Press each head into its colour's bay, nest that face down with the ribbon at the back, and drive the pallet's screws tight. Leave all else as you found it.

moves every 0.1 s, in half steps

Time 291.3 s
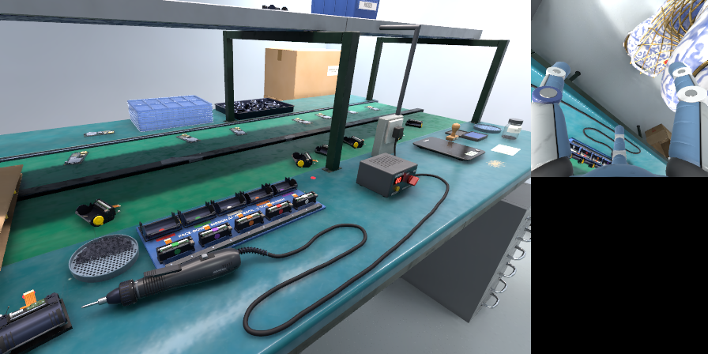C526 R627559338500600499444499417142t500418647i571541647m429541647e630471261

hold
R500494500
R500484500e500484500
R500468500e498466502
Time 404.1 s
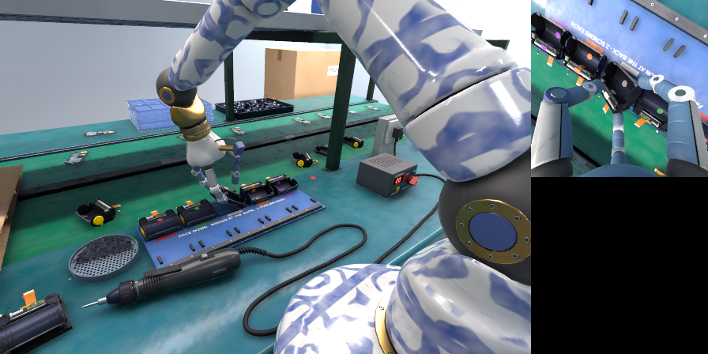C526 R475581397526595516421530446060t500466645i536518647m464518646e513475350

R508486505478500530500
R508488503478500530500
R510488503476500530500
R514488501476500530500
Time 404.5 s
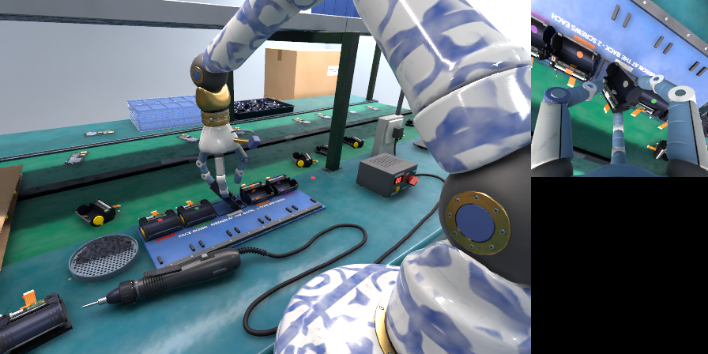C526 R476578398505600499418504443060t500466645i536518647m464518646e526472354

R516490499476500530500
R518490497476502530500
R520494493476502530500
R523496490474500530500
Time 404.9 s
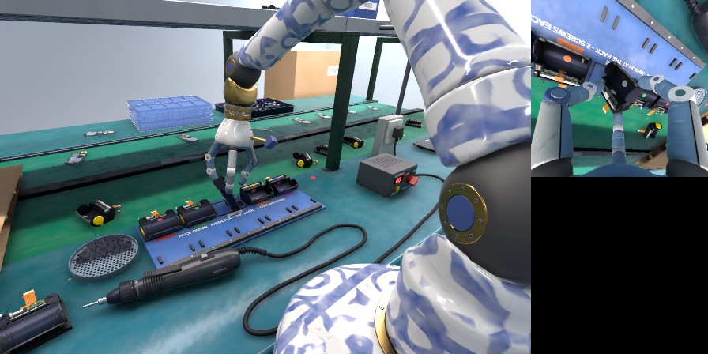C526 R479576397486598485419480445060t500466645i536518647m464518646e539473359

R525500486474500530500e576526529
R527504486474502528500e576532529
R529508484474502528500
R529510484474502528500
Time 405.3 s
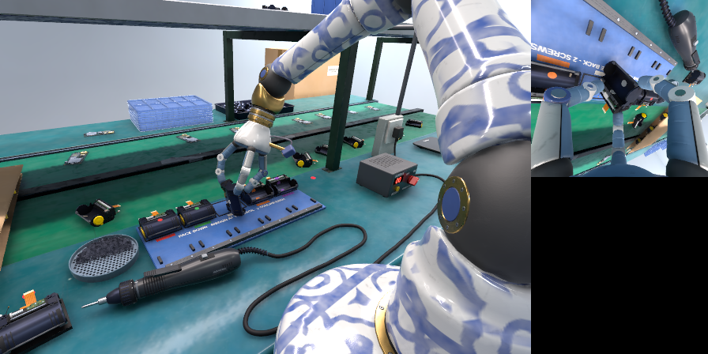C526 R484576393465587466426452453060t500466645i536518647m464518646e555479365

R529512482476502528500
R529512482476502528500
R527510482478502526500
R521508487481500521500
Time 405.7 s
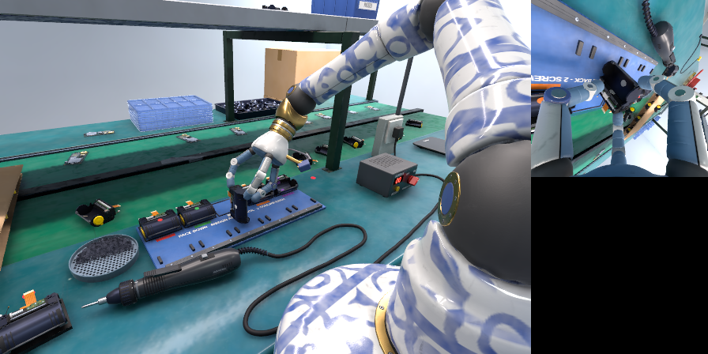C526 R489578389449572454436432464060t500466645i536518647m464518646e568488369

R515506489487500515500
R510504493493500509500
R506502498496500504500
R502502500498500502500
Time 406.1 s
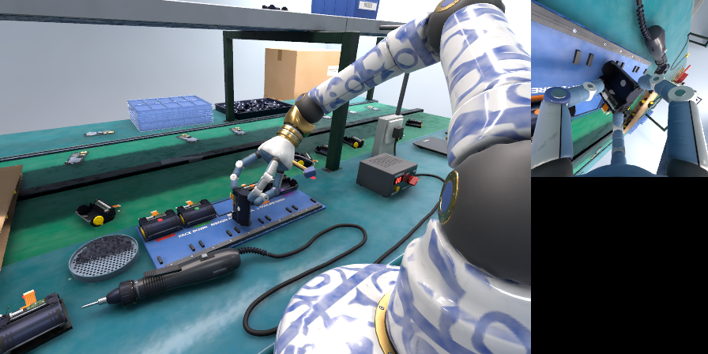C526 R491579388445567450441426467060t500466645i536518647m464518646e573492370

hold
hold
hold
hold
hold
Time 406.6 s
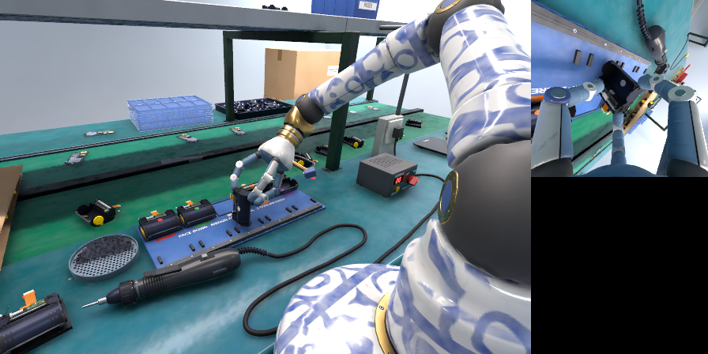C526 R491579388444567450441426467060t500466645i536518647m464518646e573493370

R498504500498502504500
R498508500495502508500
R498508500
R500506500496500504500
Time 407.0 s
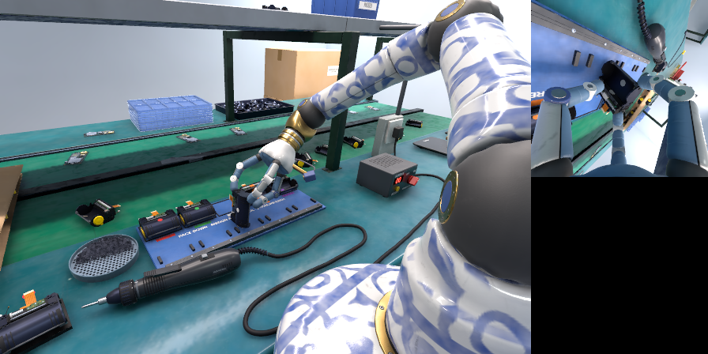C526 R491580388442563449443423470060t500466645i536518647m464518646e575496371

hold
hold
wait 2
Rt500499500i493499499m507499499
Rt500493501i498502500m502502500
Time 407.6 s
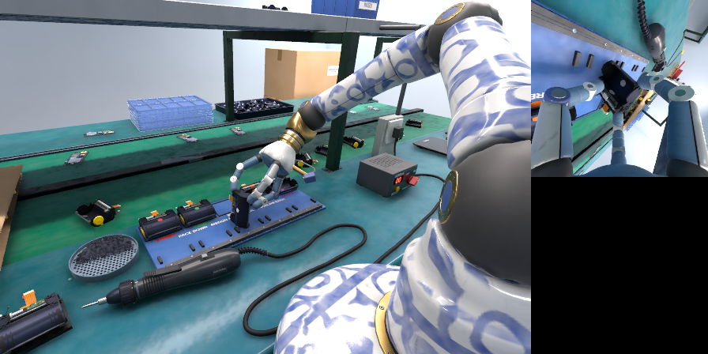C526 R491580388441562449444423470060t500466645i536518647m464518646e575497371

Rt500488501i504505500m497505500
Rt500487501i506506500m495506500
Ri506506500m495505500
Ri504503500
